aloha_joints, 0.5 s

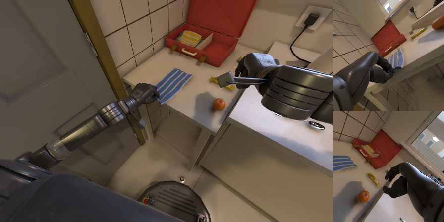R joints 95 40 -82 131 33 -89 83, 485 -81 1023, 42 5 -91, 90 10 42, 20, tips 15 29 124, 23 64 125, 6 65 125, -10 40 66, -21 39 60. L joints 2 48 -17 128 6 -35 40, 472 216 853, 58 -17 -79, -76 23 -61, 0, tips 15 -39 125, 24 -53 126, 5 -52 125, -10 -41 57, -22 -41 52. Torso joints 243. Base. Head 19 50. Camera 105 25 1321, 54 21 -82, 32 -95 -3
[0.030, 0.846, -0.291, 2.241, 0.113, -0.608, 0.694, 0.00, 0.015, -0.039, 0.125, 0.024, -0.053, 0.126, 0.005, -0.052, 0.125, -0.010, -0.041, 0.057, -0.022, -0.041, 0.052, 1.650, 0.694, -1.429, 2.289, 0.579, -1.548, 1.442, 0.21, 0.015, 0.029, 0.124, 0.023, 0.064, 0.125, 0.006, 0.065, 0.125, -0.010, 0.040, 0.066, -0.021, 0.039, 0.060, 0.243, 0.000, 0.000, 0.000, 0.327, 0.878]

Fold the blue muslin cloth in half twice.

[0.188, 0.888, -0.360, 2.255, 0.247, -0.760, 0.674, 0.00, 0.017, -0.058, 0.117, 0.021, -0.043, 0.122, 0.005, -0.043, 0.121, -0.010, -0.043, 0.055, -0.021, -0.041, 0.051, 1.650, 0.694, -1.429, 2.289, 0.580, -1.548, 1.442, 0.21, 0.015, 0.029, 0.124, 0.023, 0.064, 0.125, 0.006, 0.064, 0.125, -0.010, 0.040, 0.066, -0.021, 0.040, 0.060, 0.243, 0.000, 0.000, 0.000, 0.327, 0.876]
